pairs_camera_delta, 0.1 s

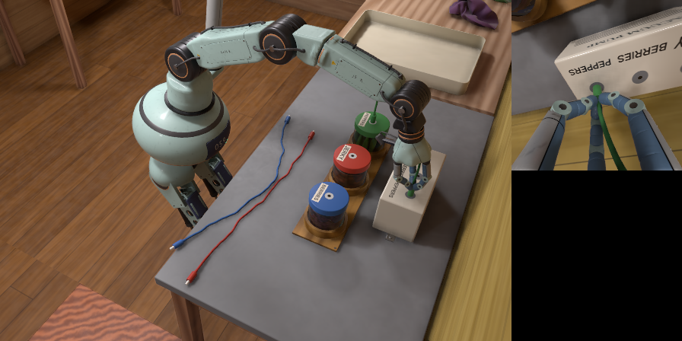R 407 36 1278, 21 78 59, 95 -32 8, 2, tips 0 -7 146, 12 5 147, -7 4 146. Base. Camera 1106, 0 -70 -71

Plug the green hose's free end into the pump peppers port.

position x=+0 y=+1 z=-1 rotation rx=-0.4 ry=+0.0 rz=+0.0 grip=+32 thumb thumb_x=+0 thumb_y=-18 thumb_z=+0 index index_x=+13 index_y=+9 index_z=-1 middle middle_x=-18 middle_y=+11 middle_z=+0 | base forward=+0 left=+0 turn_left=+0.0
